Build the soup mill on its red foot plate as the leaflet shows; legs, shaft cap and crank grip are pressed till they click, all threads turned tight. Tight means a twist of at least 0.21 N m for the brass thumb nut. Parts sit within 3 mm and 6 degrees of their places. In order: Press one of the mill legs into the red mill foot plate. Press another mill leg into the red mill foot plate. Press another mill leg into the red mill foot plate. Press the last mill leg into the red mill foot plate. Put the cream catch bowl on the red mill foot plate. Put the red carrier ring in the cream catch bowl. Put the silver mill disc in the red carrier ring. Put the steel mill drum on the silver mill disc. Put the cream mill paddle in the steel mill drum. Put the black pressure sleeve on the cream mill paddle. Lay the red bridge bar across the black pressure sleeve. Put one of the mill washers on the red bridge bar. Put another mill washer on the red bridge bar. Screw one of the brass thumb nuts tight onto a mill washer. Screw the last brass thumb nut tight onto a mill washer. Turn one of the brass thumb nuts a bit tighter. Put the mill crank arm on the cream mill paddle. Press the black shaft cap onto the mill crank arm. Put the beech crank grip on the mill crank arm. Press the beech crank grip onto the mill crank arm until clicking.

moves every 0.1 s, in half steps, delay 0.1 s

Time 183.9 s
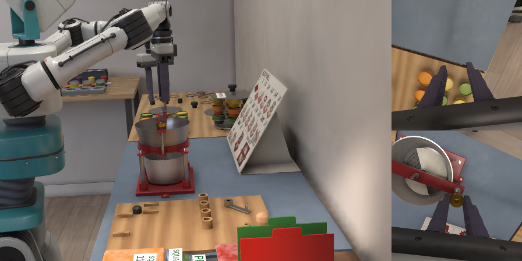C515 R471585664500600500475500597027e459525590 L459603749501600500411500455040e384538753

R495510497
R494510499
R496510500
R498510499
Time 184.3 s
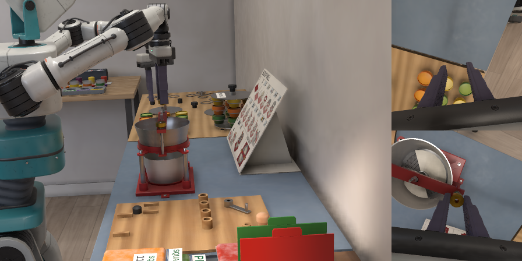C515 R470587663500600500475500597027e460526589 L459603749501600500411500455040e384538753

R498510499
R500510500
R500512500
R500512500
